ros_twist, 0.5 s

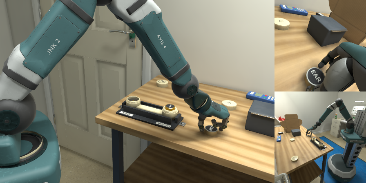R 654 -3 21, 17 28 -95, 90 -43 3, 31, tips 15 15 124, 15 79 126, 6 44 74. Base. Camera 106 -577 480, 39 83 -40, 91 -42 1

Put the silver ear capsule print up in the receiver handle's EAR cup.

twist: {linear: {x: 0.000, y: 0.001, z: -0.003}, angular: {x: 0.00, y: 0.00, z: 0.00}}
gripper: {position: 0.022}
thumb: {thumb_x: 0.000, thumb_y: 0.005, thumb_z: 0.000}
index: {index_x: 0.000, index_y: -0.011, index_z: 0.000}
middle: {middle_x: 0.000, middle_y: 0.000, middle_z: 0.000}
cmd_vel: {linear: {x: 0.000, y: 0.000}, angular: {z: 0.000}}
